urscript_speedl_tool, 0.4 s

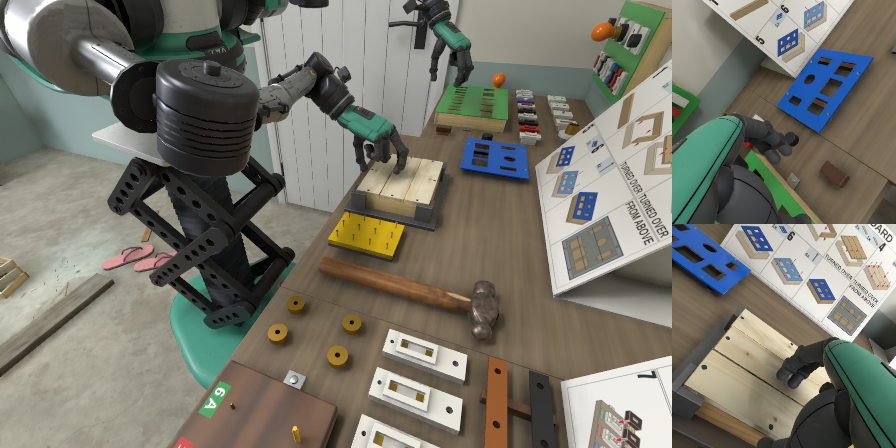R 88 327 607, 18 98 -5, 90 -18 -39, 58, tips 15 10 124, 23 84 126, 6 83 126, -10 40 65, -22 39 59. L 299 241 937, 0 100 0, -70 0 72, 58, tips 15 -10 124, 24 -84 126, 7 -83 125, -10 -40 66, -21 -39 59. Base. Camera 1185, -1 62 78, 100 2 0

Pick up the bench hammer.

speedl(in_tool([0.002, 0.013, -0.074, 0.00, 0.00, 0.00]), a=5) # right
rq_move(99) # right
set_thumb([0.000, 0.000, 0.000]) # right
set_index([0.000, 0.000, 0.000]) # right
set_middle([0.000, 0.000, 0.000]) # right
set_ring([0.000, 0.000, 0.000]) # right
set_little([0.000, 0.000, 0.000]) # right
speedl(in_tool([0.000, 0.000, 0.000, 0.00, 0.00, 0.00]), a=5) # left
rq_move(99) # left
set_thumb([0.000, 0.000, 0.000]) # left
set_index([0.000, 0.000, 0.000]) # left
set_middle([0.000, 0.000, 0.000]) # left
set_ring([0.000, 0.000, 0.000]) # left
set_little([0.000, 0.000, 0.000]) # left
set_base([0.000, 0.000, 0.000])
